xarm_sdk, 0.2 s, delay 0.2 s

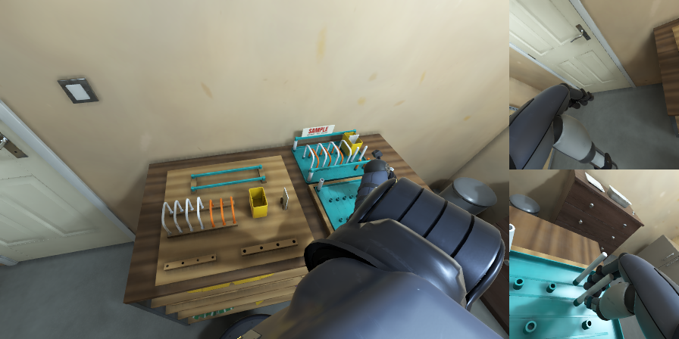R 81 -739 82, -13 -15 -98, -80 -57 19, 3, tips 15 39 124, 26 60 127, 6 54 125, -9 33 67, -21 39 56. L 392 317 429, 0 0 -100, -100 0 0, 96, tips 15 12 123, 21 -106 124, 4 -106 125, -13 -107 122, -28 -104 102. Base. Head -41 49. Camera 109 -51 759, 50 -44 -75, -66 -75 0
right.set_servo_cartesian([80.8, -739.2, 81.9, 169.0, -2.8, -54.1])
right.set_gripper_position(23)
right.move_thumb(15.4, 39.4, 123.9)
right.move_index(25.6, 60.1, 126.9)
right.move_middle(6.2, 54.0, 124.8)
right.move_ring(-9.0, 33.4, 66.9)
right.move_little(-21.2, 39.4, 56.4)
left.set_servo_cartesian([392.2, 317.5, 429.4, 180.0, 0.0, -90.0])
left.set_gripper_position(850)
left.move_thumb(15.0, 12.0, 123.1)
left.move_index(21.1, -105.7, 124.2)
left.move_middle(4.0, -106.2, 125.3)
left.move_ring(-12.6, -106.9, 121.5)
left.move_little(-28.2, -104.4, 102.2)
base.move(0.0, 0.0, 0.0)
head.move(-41.3, 48.7)

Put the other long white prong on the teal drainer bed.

right.set_servo_cartesian([81.0, -739.1, 80.4, 169.0, -2.8, -54.1])
right.set_gripper_position(80)
right.move_thumb(15.3, 35.5, 124.0)
right.move_index(25.9, 64.3, 127.1)
right.move_middle(6.2, 58.1, 124.8)
right.move_ring(-9.1, 33.4, 67.1)
right.move_little(-21.1, 39.4, 56.9)
left.set_servo_cartesian([392.1, 317.2, 429.6, 180.0, 0.0, -90.0])
base.move(0.0, -0.1, 0.0)
